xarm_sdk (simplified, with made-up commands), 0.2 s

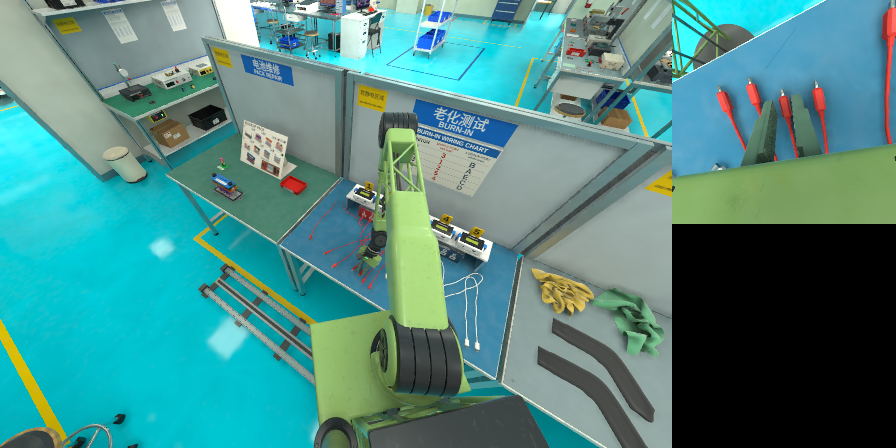R 501 -32 14, -31 40 -87, 80 60 -1, 21. Base. Head -10 52. Camera 14 182 1088, 61 -11 -79, -17 -99 0
arm.set_servo_cartesian([500.8, -31.8, 13.6, -179.6, -30.0, 126.9])
arm.set_gripper_position(168)
base.move(0.0, 0.0, 0.0)
head.move(-9.9, 52.0)

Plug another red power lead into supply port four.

arm.set_servo_cartesian([500.7, -31.8, 7.6, -179.7, -30.0, 127.0])
